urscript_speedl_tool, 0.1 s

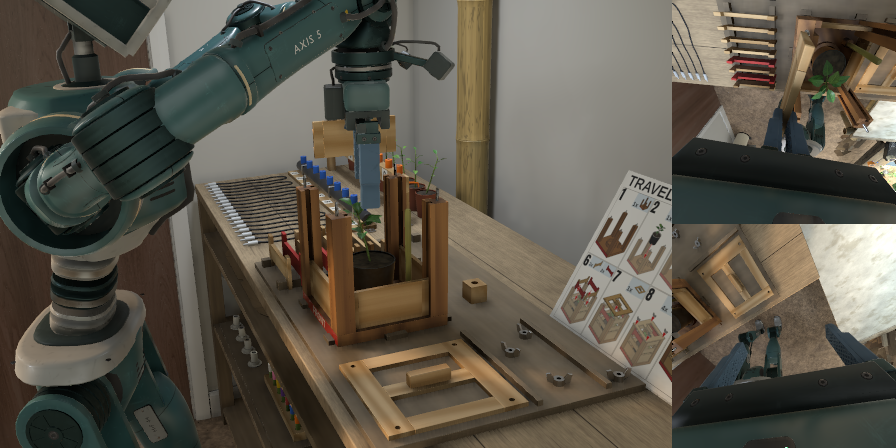R 25 242 832, -1 100 0, 3 0 -100, 110. L 14 285 1382, -26 97 -3, 17 1 -99, 7. Base. Camera 638, -1 33 94, 100 4 0

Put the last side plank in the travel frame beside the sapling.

speedl(in_tool([0.000, 0.000, 0.000, 0.00, 0.00, 0.00]), a=5) # right
rq_move(0) # right
speedl(in_tool([-0.005, 0.055, 0.089, -0.08, 0.00, -0.36]), a=5) # left
rq_move(255) # left
set_base([0.000, 0.000, 0.00])
